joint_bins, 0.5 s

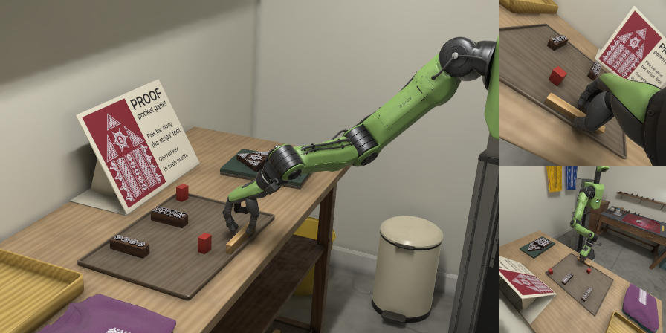R joints 18 37 80 -87 68, 501 -518 46, 0 -1 -100, 24 -97 1, 25, tips 15 27 124, 23 67 126, 6 67 125, -10 40 66. Torso joints 703. Base. Camera 1724 412 854, -74 -55 -39, -61 79 3

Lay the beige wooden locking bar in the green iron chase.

127 126 123 135 129 37 128 133 128 128 123 128 128 124 128 128 128 128 128 128 128 128
